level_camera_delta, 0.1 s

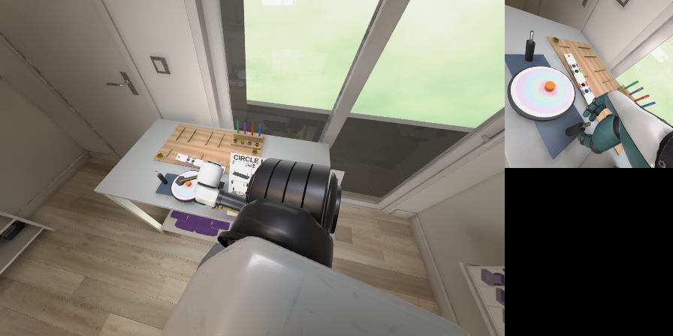R -180 637 404, -1 100 0, -29 0 96, 28, tips 15 24 124, 23 68 126, 6 68 125, -10 42 57, -22 41 51. Base. Head -67 53. Camera 1549, 0 80 60, 100 0 0

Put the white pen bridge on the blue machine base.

R490463505501506500513t500494500i500507499m500507500r500498504l501499504 B500500500 E500500
